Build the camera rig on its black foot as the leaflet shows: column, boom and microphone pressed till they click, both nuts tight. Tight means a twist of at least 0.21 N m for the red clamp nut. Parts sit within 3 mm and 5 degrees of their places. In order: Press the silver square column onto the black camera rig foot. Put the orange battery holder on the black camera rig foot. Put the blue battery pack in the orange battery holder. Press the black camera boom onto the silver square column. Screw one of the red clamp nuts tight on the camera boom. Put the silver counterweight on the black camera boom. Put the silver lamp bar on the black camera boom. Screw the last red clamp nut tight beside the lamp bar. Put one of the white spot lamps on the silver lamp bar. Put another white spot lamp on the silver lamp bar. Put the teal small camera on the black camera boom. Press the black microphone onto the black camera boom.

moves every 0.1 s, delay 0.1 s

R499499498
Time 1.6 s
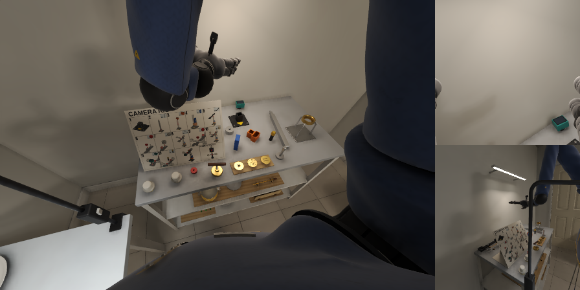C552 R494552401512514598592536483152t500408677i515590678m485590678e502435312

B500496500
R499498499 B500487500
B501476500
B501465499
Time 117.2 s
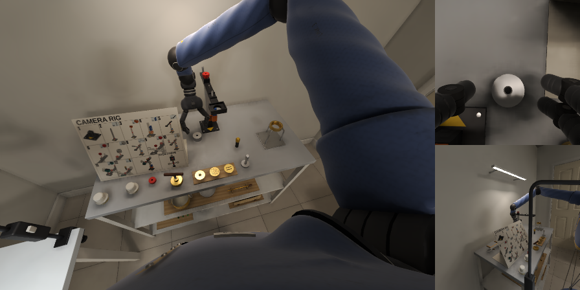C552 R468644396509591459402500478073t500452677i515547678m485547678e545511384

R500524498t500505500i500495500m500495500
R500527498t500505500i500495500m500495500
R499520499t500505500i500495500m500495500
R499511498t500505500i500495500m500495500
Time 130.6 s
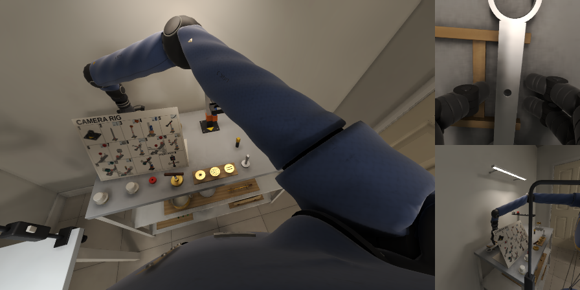C552 R381656406500600500525500403037t500470676i515529678m485529678e477534365

Rt500504500i500495500m500495500
Rt500504500i500495500m500495500
Rt500504500i500495500m500495500
Rt500504500i500495500m500495500
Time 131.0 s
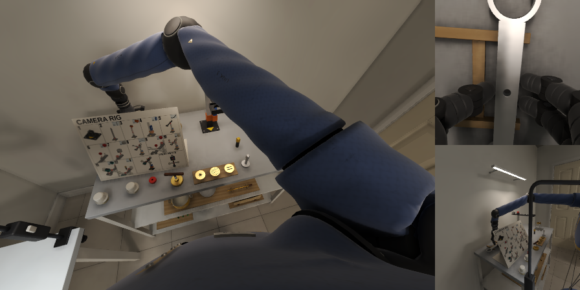C552 R381656406500600500525500403027t500474676i515523678m485524678e477534365

Rt500501500i500499500m500499500
Rt500509497i500494498m500493498
Rt500517493i500487495m500487495
Rt500523490i500482493m500482493
hold
Ri500482493m500482493
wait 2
R500495499
R501490499
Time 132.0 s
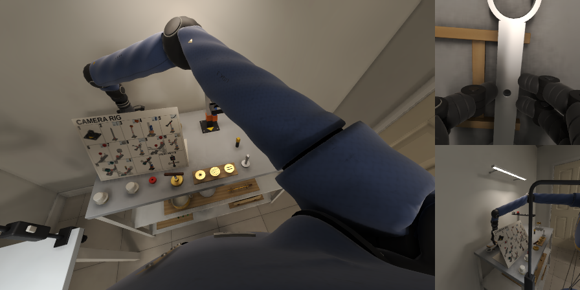C552 R381655405500600500525500403022t500477676i515521678m485521678e477533365

R504481498
R509472498
R518462498
R525457496
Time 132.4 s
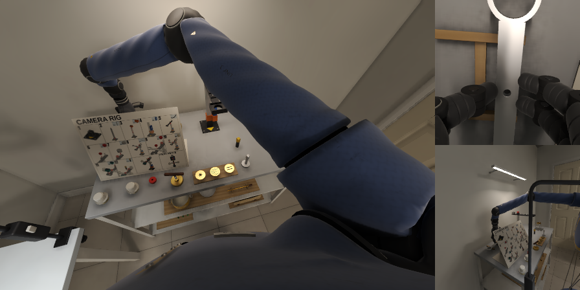C552 R383647405500600500525500403022t500477676i515521678m485521678e483525368

R530454496
R532455496
R534456496e534468507
R534457495e535468505
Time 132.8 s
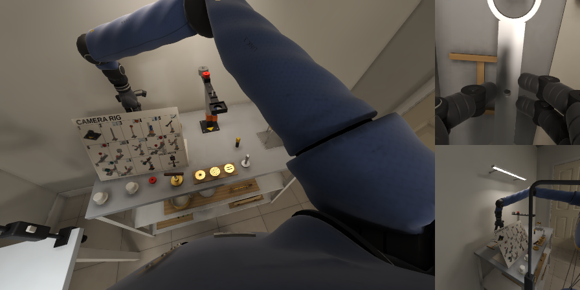C552 R396628403499600501525501403022t500477676i515521678m485521678e499510372

R536457496e534463500
R537458496e533459495
R538459495e534464496
R539460495e536472498
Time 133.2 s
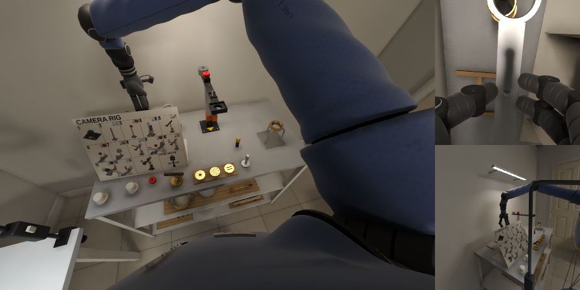C552 R412609402499600501525501403022t500477676i515521678m485521678e516492371

R539461496e538475498
R540462495e538477497
R540463494e536469490
R540463494e534463484
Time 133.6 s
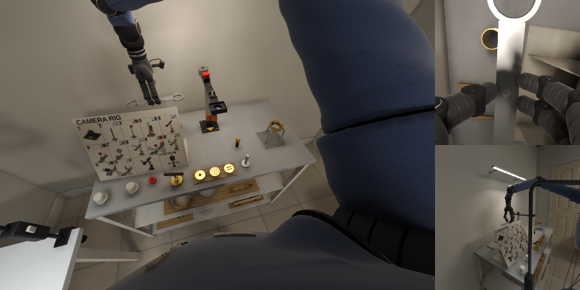C552 R429593400499600501525501403022t500477676i515521678m485521678e534479369

R540463494e536469485
R542465494e539478488
R545469496e541483490
R547473497e542486490
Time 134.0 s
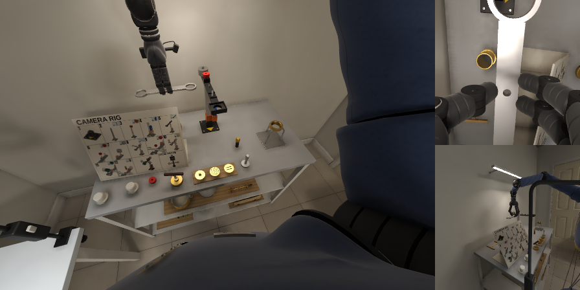C552 R447578398499600501525501403022t500477676i515521678m485521678e553467363

R549481498e543490491
R550488499e544495492
R550495501e543500494
R546500502e539503496
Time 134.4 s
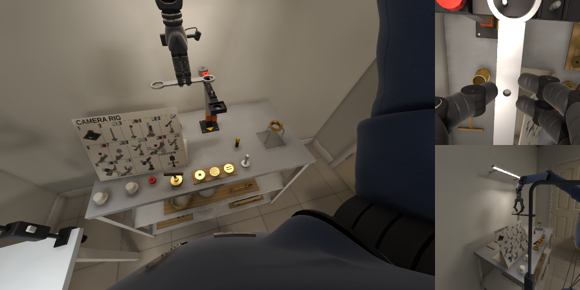C552 R469572397499600501525501403022t500477676i515521678m485521678e573464359

R534503502e529505498
R522503501e518504499
R510501500e507503500
Re501501501
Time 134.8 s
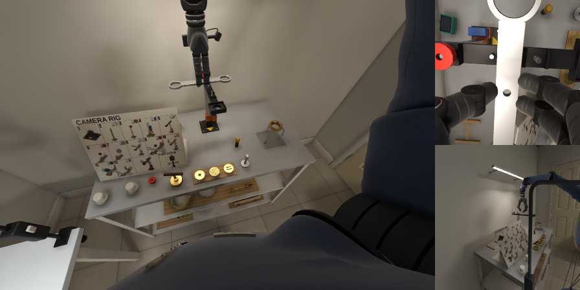C552 R482574398499600500525501403022t500477676i515521678m485521678e582466357

hold
hold
hold
hold
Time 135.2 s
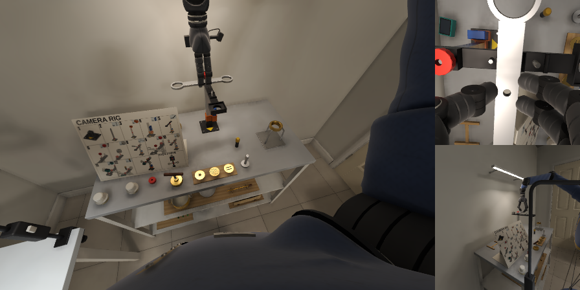C552 R483574398500600500525501403022t500477676i515521678m485521678e582465357

hold
R498498498
hold
hold
hold
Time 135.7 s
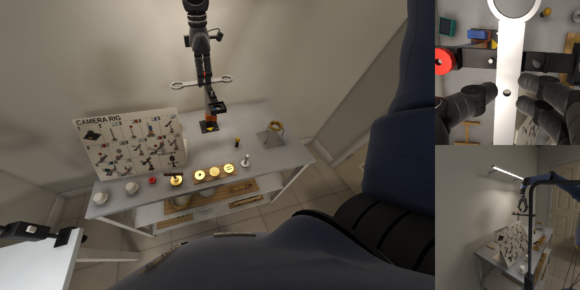C552 R482574398500600500525501403022t500477676i515521678m485521678e582465357

R503499495
R509500490
R515501486
R519502484499500500500
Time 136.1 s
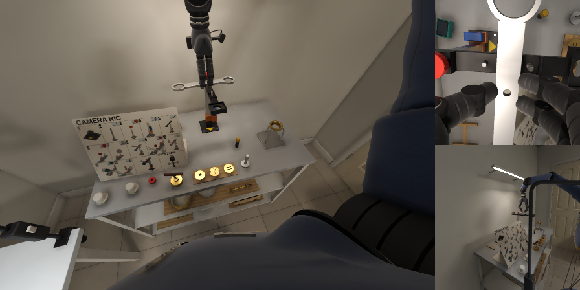C552 R486574395500600501525501403022t500477676i515521678m485521678e587466356

R517504485
R511506488
R505506493
R501505498e501502501
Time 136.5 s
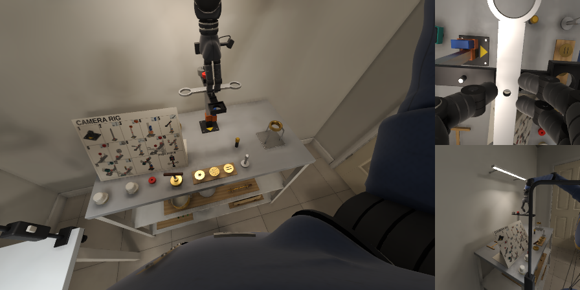C552 R492577391500600500525500403022t500477676i515521678m485521678e592468356

R499502499
R499499498
hold
hold
